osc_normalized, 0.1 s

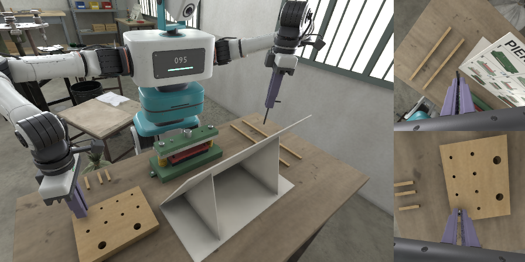R 429 -403 49, 0 0 -100, 99 -17 0, 9. L 411 212 239, 0 -1 -100, 83 -56 1, 4. Base. Camera 836 -284 539, -72 38 -58, 44 90 4

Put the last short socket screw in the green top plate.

[-0.025, 0.090, 0.102, -0.010, 0.005, 0.213, 1.00, 0.000, 0.000, 0.000, 0.000, 0.000, 0.000, 1.00, 0.000, 0.000, 0.000]
